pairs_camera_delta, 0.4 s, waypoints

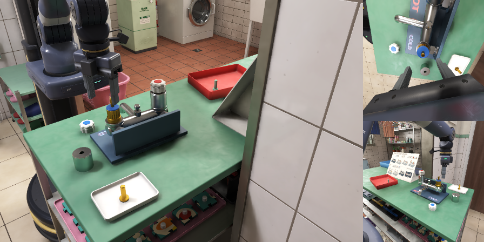R -208 -65 804, 0 84 54, 91 22 -35, 66. Base. Camera 552, 1 -84 -54

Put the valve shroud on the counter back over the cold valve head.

position x=-28 y=+48 z=-14 rotation rx=-0.1 ry=-21.1 rz=-13.6 | base forward=+0 left=+0 turn_left=+0.0
